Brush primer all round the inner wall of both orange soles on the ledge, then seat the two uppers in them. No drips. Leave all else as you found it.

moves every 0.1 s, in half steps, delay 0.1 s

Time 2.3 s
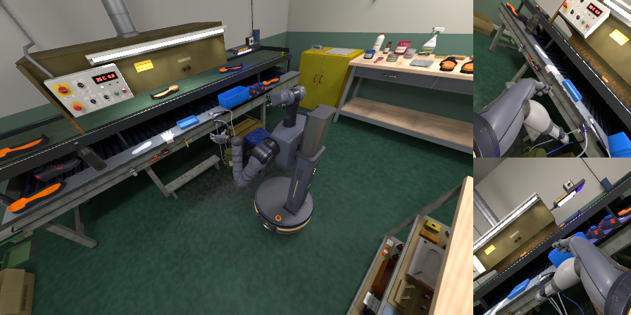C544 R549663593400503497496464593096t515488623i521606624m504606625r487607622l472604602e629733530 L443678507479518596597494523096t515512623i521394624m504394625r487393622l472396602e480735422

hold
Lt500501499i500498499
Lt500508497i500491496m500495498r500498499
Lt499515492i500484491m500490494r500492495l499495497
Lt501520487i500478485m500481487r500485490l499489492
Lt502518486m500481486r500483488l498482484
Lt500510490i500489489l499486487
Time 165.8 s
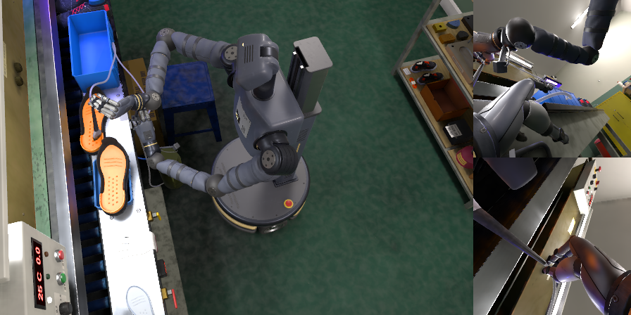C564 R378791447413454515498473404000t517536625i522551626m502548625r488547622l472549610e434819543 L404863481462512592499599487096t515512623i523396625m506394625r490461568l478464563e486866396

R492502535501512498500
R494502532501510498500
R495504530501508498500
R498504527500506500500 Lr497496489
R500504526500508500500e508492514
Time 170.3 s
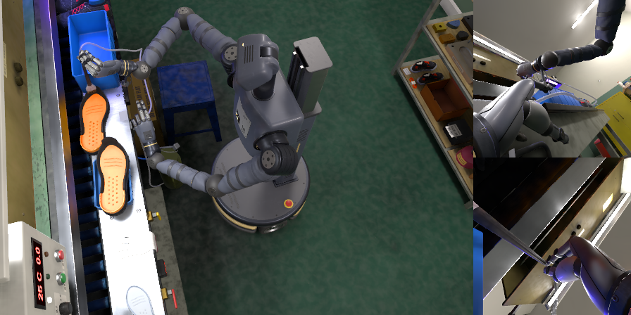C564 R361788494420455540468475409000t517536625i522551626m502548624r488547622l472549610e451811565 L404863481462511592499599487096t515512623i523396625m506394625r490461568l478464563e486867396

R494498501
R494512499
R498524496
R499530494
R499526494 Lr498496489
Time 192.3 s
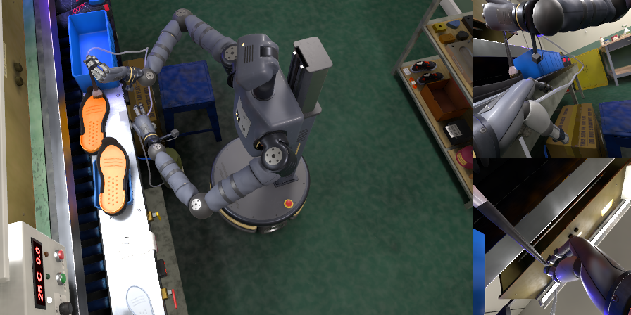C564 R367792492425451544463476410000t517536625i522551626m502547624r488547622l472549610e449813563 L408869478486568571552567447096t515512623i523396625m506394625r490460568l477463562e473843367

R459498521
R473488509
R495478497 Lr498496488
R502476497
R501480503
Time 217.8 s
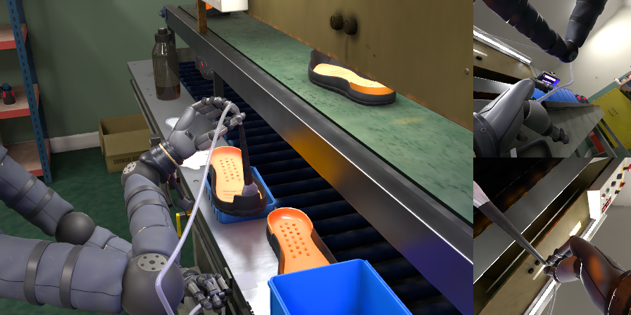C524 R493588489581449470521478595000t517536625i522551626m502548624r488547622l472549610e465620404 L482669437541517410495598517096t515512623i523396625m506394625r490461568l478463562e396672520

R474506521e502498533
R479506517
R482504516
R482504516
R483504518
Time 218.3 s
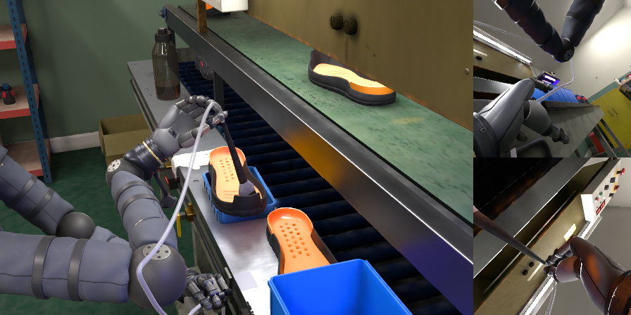C524 R486589494581449470521478595000t517536625i522551626m502548624r488547622l472549610e466620410 L482669437541517410495598517096t515512623i523396625m506394625r490461568l478463562e396672520

R485504519
R487504523
R488502525
R488500525
R490500522
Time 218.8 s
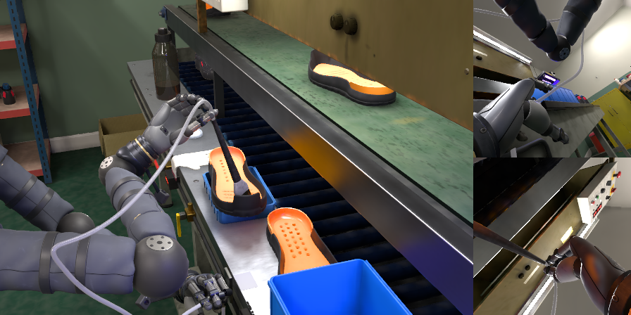C524 R481589500581450470522478595000t517536625i522551626m502548624r488547622l472549610e465622419 L482669437541517410495598517096t515512623i523396625m506394625r490461568l478463562e396672520

R492500526500498500500e497492529 Lr497495490
R490500532500496500500
R491500535499494502500
R494502534499494502500
R496500531500494500500 Ll501494492
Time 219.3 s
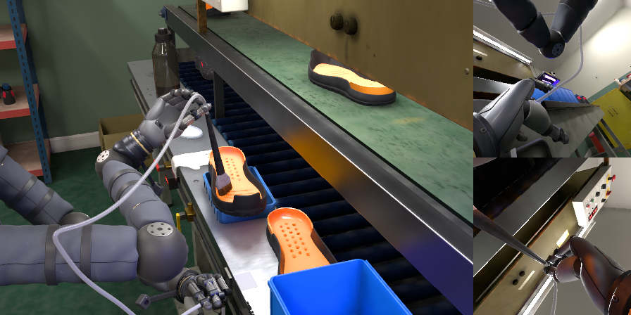C524 R478589508582450472519478596000t517536625i522551626m502548624r488547622l472549610e464621426 L482669437541517410495599516096t515512623i523396625m506394625r490461568l478463562e396672520

R495500533500494500500
R496498534500494500500
R498498535499494502500 L505504496499504504500
R499498533497494501500e495492521 L504506498503504509500l502494494
R503498531498494499500e495488521 L504508498509504516500r496495491
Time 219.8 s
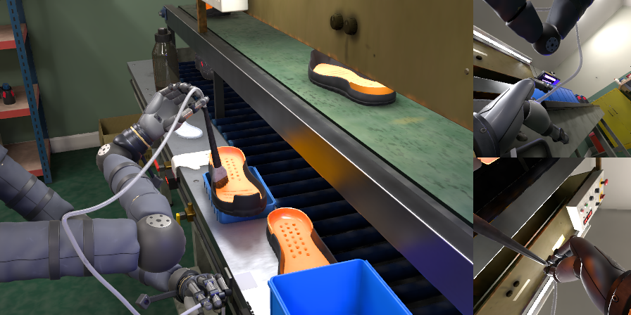C524 R476589518583450477514479597000t517536625i522551626m502548624r488547622l472549610e462621434 L482669437541518411493598517096t515512623i523396625m506394625r490461568l476464561e396672521

R502498528500494500500 L504510498511504520500
R504500527499494502500 L503510499513504521500l503494494e511486534
R504498527 L503510499513504521500
R504498529500496500500 L503510499513504521500
R502498528500494500500 L501510498513504523500r498496489e512484525
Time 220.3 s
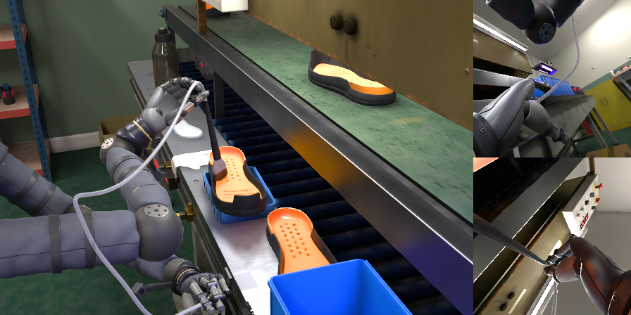C524 R477588527584450481510479597000t517536625i522551626m502548624r488547622l472549610e461620439 L481670437538533414479594527096t515512623i523396625m506394625r489460569l476463562e396670530

R502498526500494500500 L500510500513504523500e511484522
R500498532500494500500 L500510500513504523500e515480525
R499500540498494499500 L500508500511504522500e516478523
R500500529 Lr498497488e514484512
R502500508499498502500 L503506499502504508500
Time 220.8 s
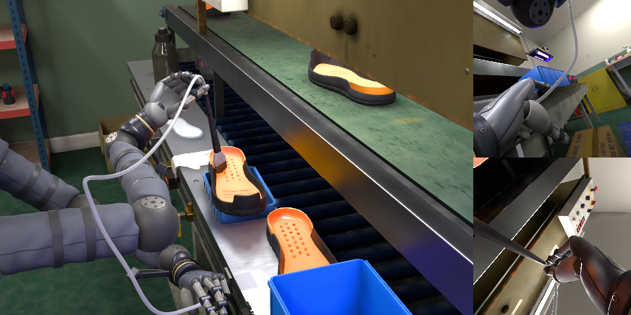C524 R476588535585449485505479598000t517536625i522551626m502548624r488547622l472549610e459619444 L480672438532548418465586537096t515512623i523396625m506394625r490460569l476463562e398667535

hold
hold
Lr498497488
hold
R501500503500498500500 L501506498502504508500r498497487
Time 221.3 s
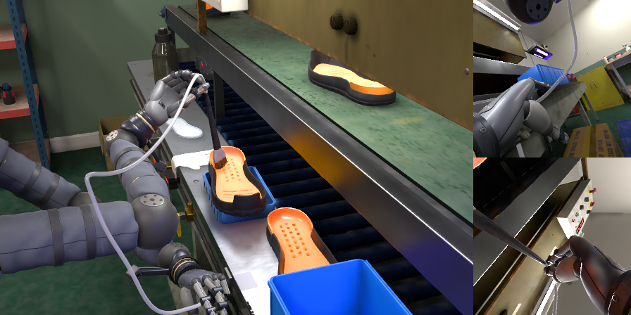C524 R476587536585449485504479598000t517536625i522551626m502548624r488547622l472549610e459619444 L480672438531549418464586538096t515512623i523396625m506394625r490460569l476463562e398667536

R499498512 L501508498506504516500e517478514
R496498524500496500500 L500508500510504521500r499497487e523468523
R494496534500494500500 L500508500513504523500e526460525
R494498537500494500500 L499508502513504523500e529454525
R496498534 L497508501512504525500e532448524
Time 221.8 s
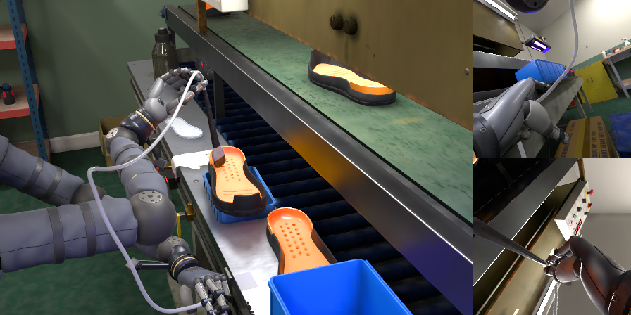C524 R475587541585449488501479598000t517536625i522551626m502548624r488547622l472549610e457618448 L480673438526557422456579544096t515512623i523396625m506394625r490460568l477463562e401661541

R497498529 L497506501512504525500
R499498530499498502500 L497506501512504525500
R499500533 L497506501512504525500
R498500538 L497506501511504527500r498497487e534436506
R501502542 L499506502507506524500l502495492
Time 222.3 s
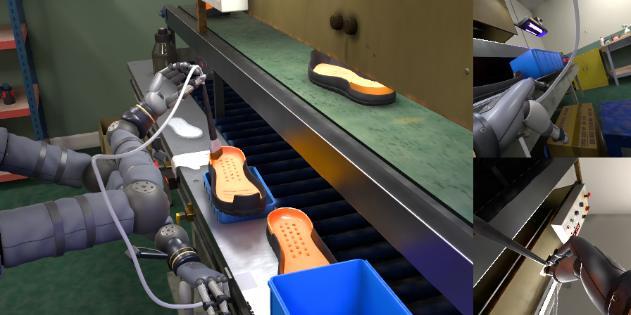C524 R473586552586449489500479598000t517536625i522551626m502548624r488547622l472549610e452617457 L478674439516570431444564552096t515512623i523396625m506394625r490460568l476463563e411643548

R506502538 L500506500504506519500
R513500531 Ll502495491
R524500526
R538502519e494486508
R557502505 Lr499496489
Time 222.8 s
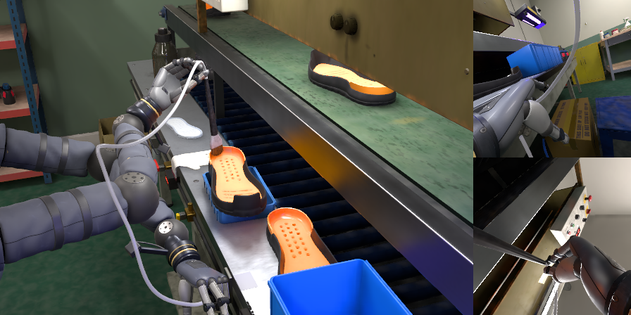C524 R476586560586449489500479598000t517536625i522551626m502548624r488547622l472549610e448617463 L478674439513573433441560554096t515512623i523396625m506394625r490461567l476463563e413639548

R563500492
R555500480 Ll502495491
R540500469
R526500465
R520502467
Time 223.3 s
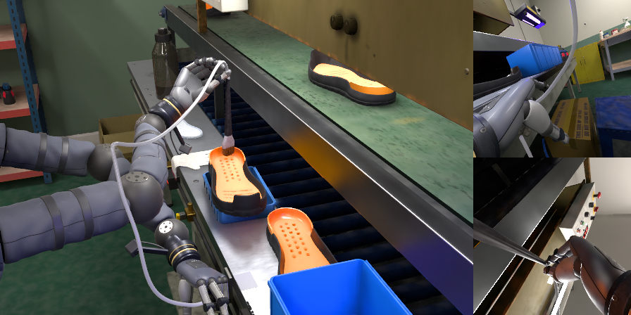C524 R489586557586449489500479598000t517536625i522551626m502547624r488547622l472549610e451615458 L478674439512573433441559555096t515512623i523396625m506394625r490461567l476464561e413639548

R517502468
R514502469 Lr499495490l503495493
R512500472
R503500478
R491498484
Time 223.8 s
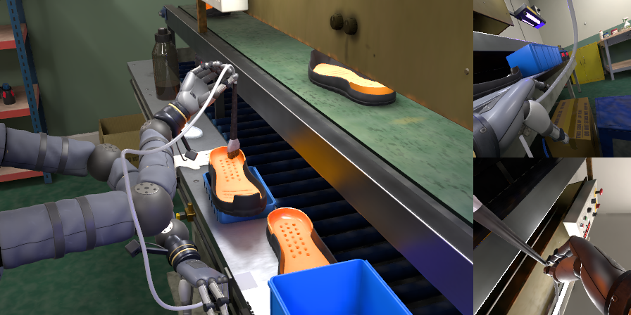C524 R493586549586450490499479598000t517536625i522551626m502547624r488547622l472549610e456616450 L478674439512574433441559555096t515512623i523396625m506394625r490461567l476464561e413639548

R483496486e506492492 Ll503494493
R474494485
R471478485
R482450488500502500500
R495434479500504500500 Lr498495491l503494493
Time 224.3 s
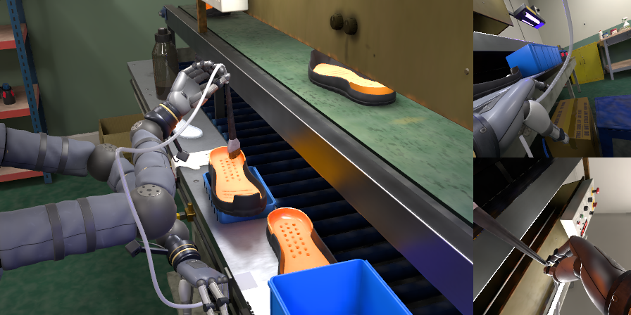C524 R487584545586450490499479598000t517536625i522551626m502548624r488547622l472549610e458615447 L477674439512574433441559555096t515512623i523396625m506394625r490461567l476464561e413639548

R503444456500508500500
R512464433501512498500e518480464
R515486418501516498500e521488449 Ll502494492
R517500412501518498500 Lr499495491
R517504412501518498500 Ll502494493
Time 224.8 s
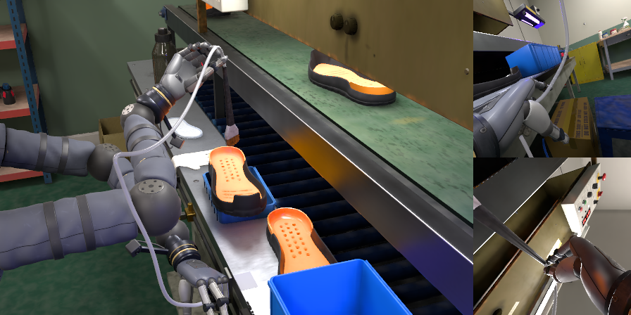C524 R488572531584449482508479597000t517536625i522551626m502548624r488547622l472549610e462609439 L477674439512574433441559555096t515512623i523396625m506394625r490460567l477464562e413639548

R515506418502516501500
R513506431502514501500
R511504452500510500500e506502470
R506504477e503494485
hold
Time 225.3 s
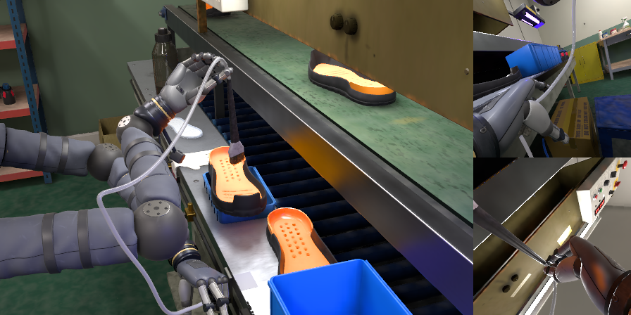C524 R490572511581449471520478595000t517536625i522551626m502548624r488547622l472549610e465611426 L477674440512574434441559555096t515512623i523396625m506394625r490460567l477464562e413639548

hold
hold
hold
hold
hold
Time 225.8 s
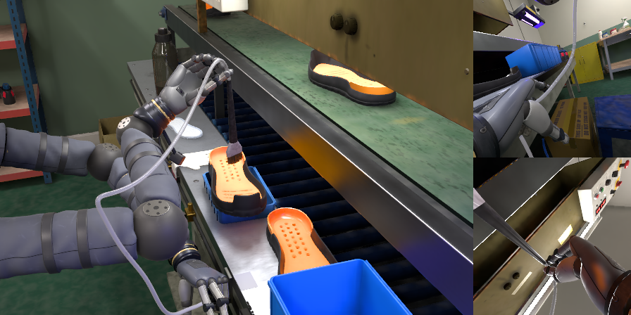C524 R490572510580449470521478595000t517536625i522551626m502548624r488547622l472549610e465611425 L477674440512574434441559555096t515512623i523396625m506394625r490460567l477464562e413639548

R503500499500500500500
Ll502493493
hold
hold
hold
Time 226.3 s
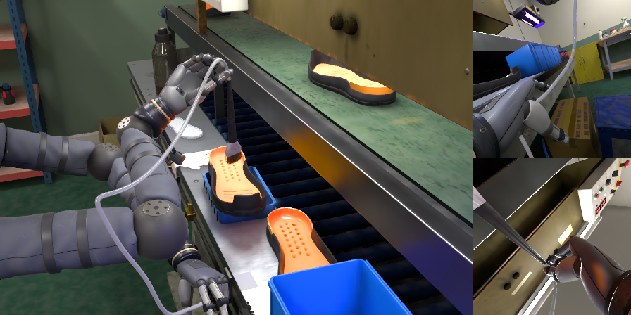C524 R490572510580448470521478595000t517536625i522551626m502548624r488547622l472549610e465611425 L477674440512574434441559555096t515512623i523396625m506394625r490460567l476464562e413639548

hold
hold
hold
hold
hold
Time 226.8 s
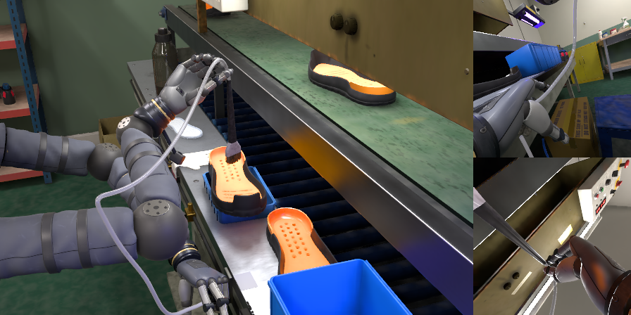C524 R490572510580448470521478595000t517536625i522551626m502548624r488547622l472549610e465611425 L477674440512574434441559555096t515512623i523396625m506394625r490460567l476464562e413639548

hold
hold
hold
Lr498495492
hold
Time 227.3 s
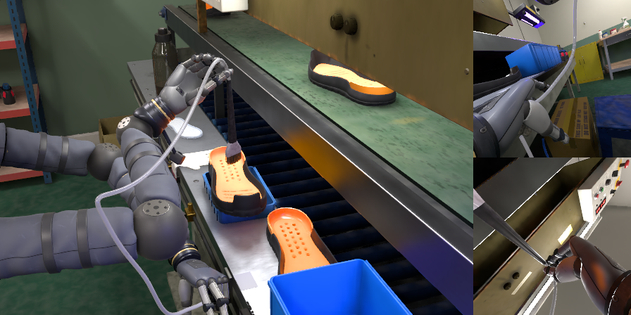C524 R490572510580448470521478595000t517536625i522551626m502548624r488547622l472549610e465611425 L477674440512574434441559555096t515512623i523396625m506394625r490460567l476464562e413639548

hold
Lr499495491
hold
Ll502494492
hold
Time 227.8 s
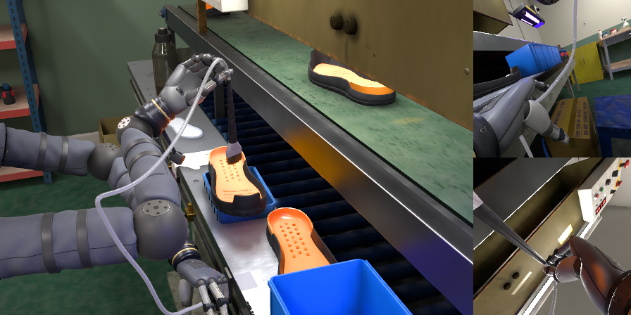C524 R490572510580448470521478595000t517536625i522551626m502548624r488547622l472549610e465611425 L477674440511574434441559555096t515512623i523396625m506394625r490460568l476463562e413639548

hold
hold
hold
hold
hold
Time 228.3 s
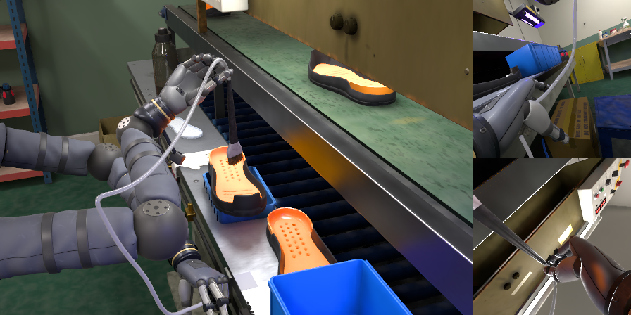C524 R490572510580448470521478595000t517536625i522551626m502548624r488547622l472549610e465611425 L477674440512574434441559555096t515512623i523396625m506394625r490460568l476464562e413639548

hold
hold
hold
R502526501497492501500
R498550503494484501500
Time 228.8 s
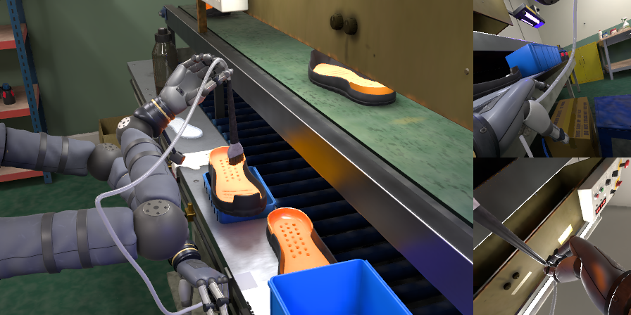C524 R490573510581448471520478595000t517536625i522551626m502548624r488547622l472549610e465612424 L477674440512574434441559555096t515512623i523396625m506394625r490460568l476464562e413639548

R486562500494482501500
R473560496494484501500
R467546492496490499500e501516481
R465530488
R467518487 Ll502493493
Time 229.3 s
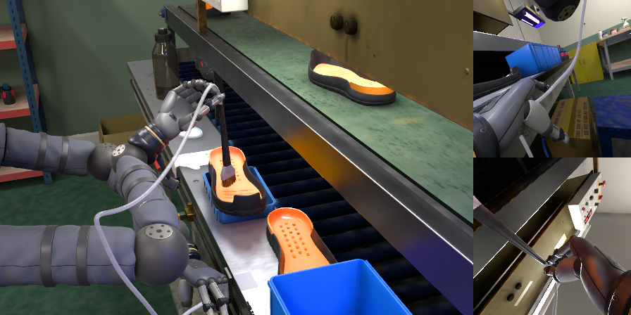C524 R484586510584448484508482598000t517536625i522551626m502548624r488547622l472549610e466618419 L477674440512574434441559555096t515512623i523396625m506394625r490460567l476464562e413639548

R476514489
R492506483 Lr499495491
R505502475
R509502477
R510502482
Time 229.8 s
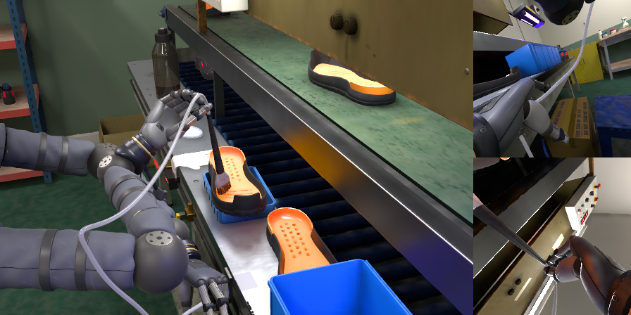C524 R479589506584447484508482598000t517536625i522551626m502548624r488547622l472549610e466620416 L477674440511574434441559556096t515512623i523396625m506394625r490460567l476464562e413639548

R511502481
R514502476
R516502472
R516500472e501492467
R517500475e501490467
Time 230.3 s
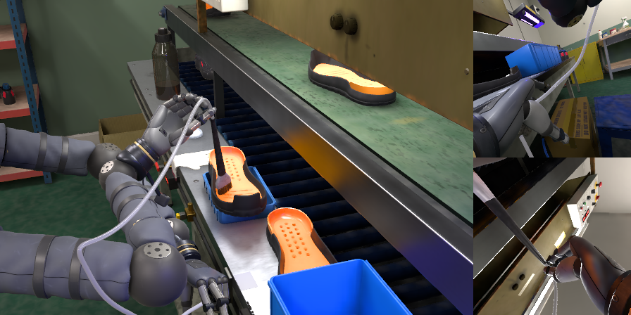C524 R482589500584448484508482598000t517536625i522551626m502547624r488547622l472549610e466620409 L477674440511574434441559556096t515512623i523396625m506394625r490460567l477463562e413639548

R517498478
R521498480
R521500483
R520500485
R519498486
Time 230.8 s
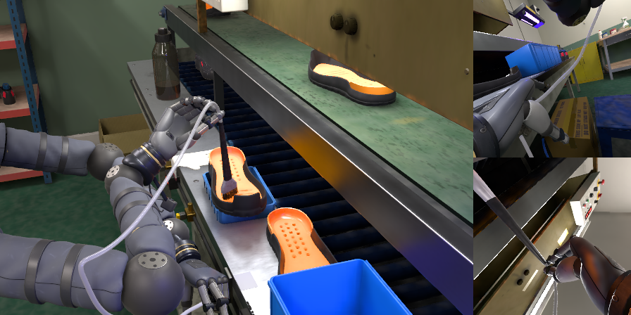C524 R486589494584447484508482598000t517536625i522551626m502547624r488547622l472549610e465619402 L477674440511574434441559556096t515512623i523396625m506394625r490460567l476463562e413639548

R523498484
R527498482i496476488 Lr498495491l502494492
R531500480
R535500480
R543500486e497490476
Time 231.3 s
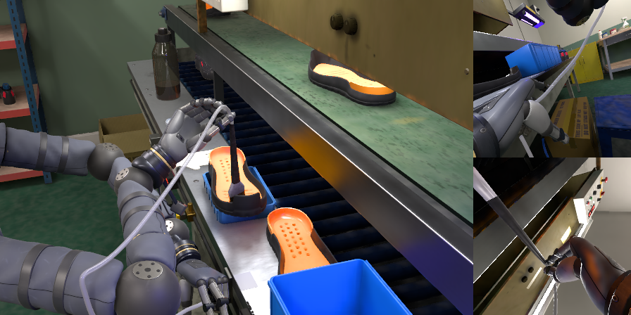C524 R492588490584448484508482598000t517536625i522552626m503546624r488547622l472549610e464619396 L477674440512574434441559555096t515512623i523396625m506394625r490460567l477464562e413639548

R543498493e499490484
R522486496m502494497e500486493
R498474496 L504504501
R492470494 L506504499
R500474493
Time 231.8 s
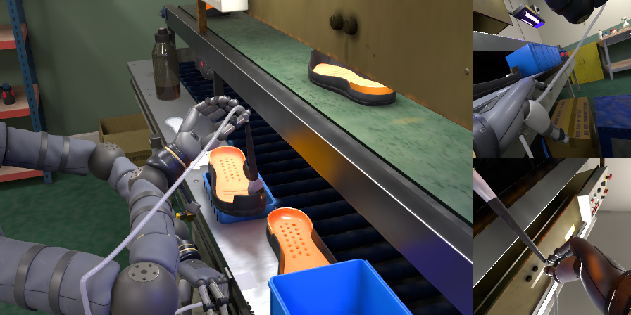C524 R498586488584448484508482598000t518536625i522553627m504545624r488547622l472549610e464616393 L477674440512574434441559555096t515512623i523396625m506394625r490460567l476464562e413638548

R502484494
hold
hold
Ll502493493
R501496498 L504504501
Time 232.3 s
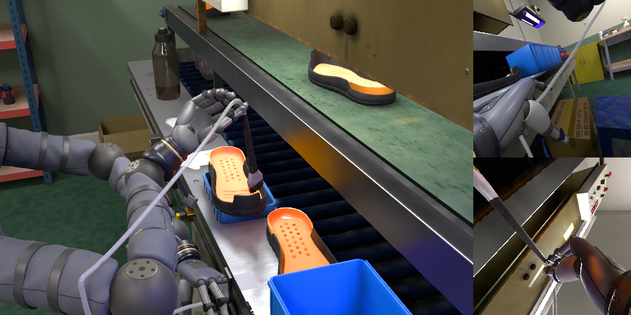C524 R497583487584448484508482598000t518535625i522554627m504545624r488547622l472549610e464615392 L477674439512574434441559555096t515512623i523396625m506394625r490460567l476464562e413638548

hold
hold
R503510499
R502522501
R507526500
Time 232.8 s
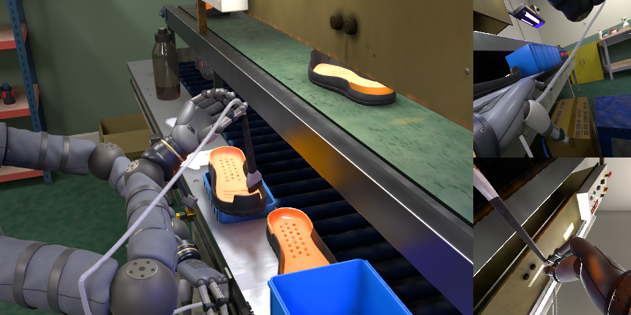C524 R497585487584448484508482598000t518535625i522553627m504545624r488547622l472549610e464616392 L477674440511574434441559555096t515512623i523396625m506394625r490460567l477464562e413638548

R516522501
R532514510
R544506518e504492515 Lr499495492
R535502524499498502500
R521500526
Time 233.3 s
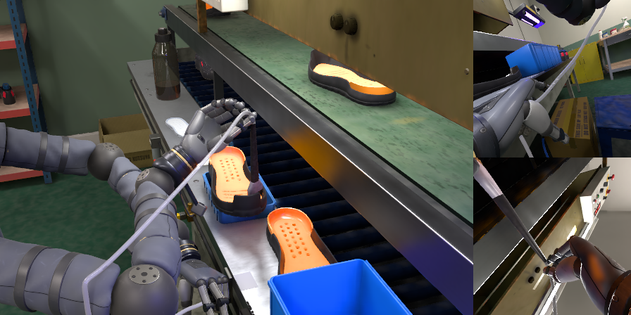C524 R503589490583447483508482598000t518535625i522554627m505544623r488547622l472549610e464617395 L477674440511574434441559555096t515512623i523396625m506394625r490460567l477464562e413639548

R515502532
R514502536
R513502538
R512502535
R508502534
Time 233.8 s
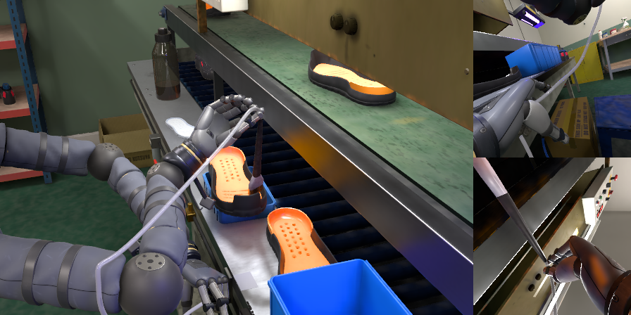C524 R506589497584448483508481598000t518535625i522554627m505544623r488547622l472549610e465618402 L477674440511574434441559555096t515512623i523396625m506394625r490460567l477464562e413639548

R505502535
R503502534
R502500533
R500500529
R499500526
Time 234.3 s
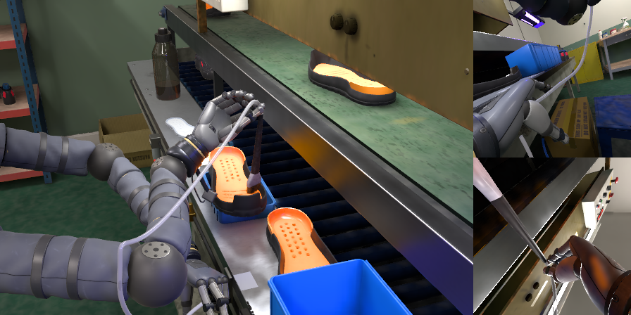C524 R506590505584448484508482598000t518535625i522553627m504545624r488547622l472549610e466619409 L477674440511574434441559555096t515512623i523396625m506394625r490460567l477464562e413639548

R499500523e500494524
R499502523e500492524
R495502528e499496526 Lr498494492
R491502535e498498535
R492502533
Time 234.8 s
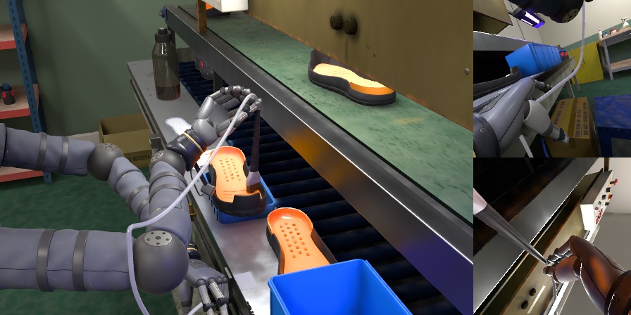C524 R504589512584448484507482598000t518535625i522553626m504545624r488547622l472549610e466618417 L477674440511574434441559555096t515512623i523396625m506394625r490460567l477464562e413639548

R492502526
R484500513
R473498504
R461494497 Lr498495492
R453486497
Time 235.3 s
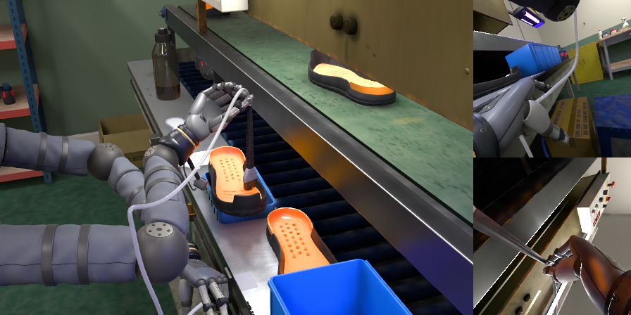C524 R498589516584448484507482598000t518535625i522552626m504546624r488547622l472549610e465618421 L477674440511574434441559556096t515512623i523396625m506394625r490460567l476463562e413639548

R466458494500506500500e501476513
R481430489501510498500e501458516
R487430487502512497500e500464514
R490446486502514497500e499472516 Ll502494492
R497472491501510498500 Lr499495492
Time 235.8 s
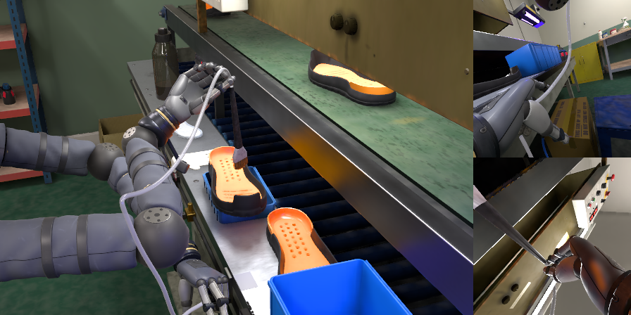C524 R490575513582447478514481597000t518535625i522552626m504546624r488547622l472549610e465611424 L477674440511574434441559555096t515512623i523396625m506394625r490460567l476463562e413639548

R501492496
hold
hold
R504502501
hold
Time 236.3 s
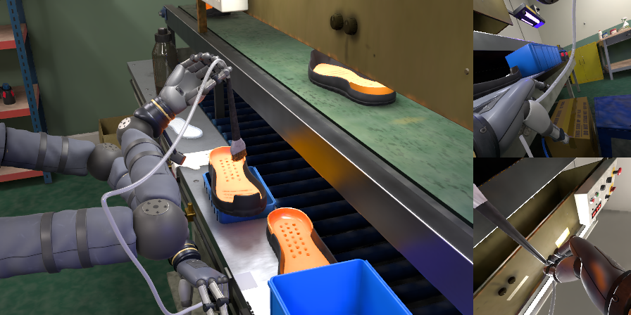C524 R490572512581446475517481597000t518535625i522552626m504546624r488547622l472549610e465610425 L477674440511574434441559555096t515512623i523396625m506394625r490460567l476464562e413639548

hold
hold
hold
hold
hold
